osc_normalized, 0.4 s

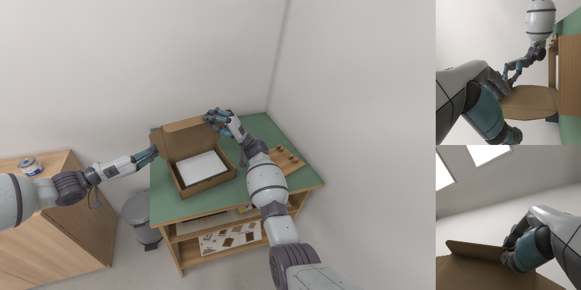R 769 4 1108, 41 91 6, -8 -3 100, 0, tips 23 50 152, 31 68 155, 6 67 155. L 653 251 1036, 90 -35 -27, 20 87 -46, 76, tips 21 -10 153, 29 -106 154, 6 -106 154. Base. Head -3 42. Camera 121 -4 1548, 74 -4 -67, -5 -100 0

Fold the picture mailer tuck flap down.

[0.094, 0.031, -0.067, 0.076, -0.200, -0.012, 1.00, 0.000, 0.000, 0.000, 0.000, 0.000, 0.000, 0.001, -0.007, -0.002, 0.000, 0.000, 0.000, 0.000, 0.000, 0.000, -0.27, 0.000, 0.000, 0.000, 0.000, 0.000, 0.000, 0.000, 0.000, 0.000, 0.000, 0.000, 0.000, 0.000, 0.000]
